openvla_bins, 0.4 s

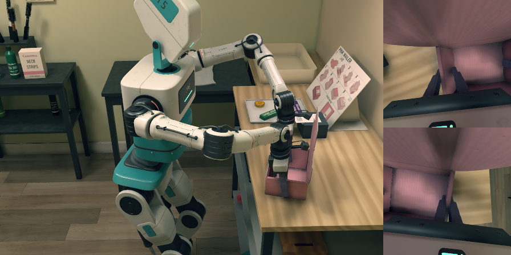R 348 241 1523, 19 86 47, -26 51 -82, 9. L 403 118 1682, 18 86 47, -26 50 -82, 35. Base. Camera 1031, -3 -85 -52

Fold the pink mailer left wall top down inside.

128 128 128 128 128 128 8 130 130 138 128 128 128 21 128 128 128
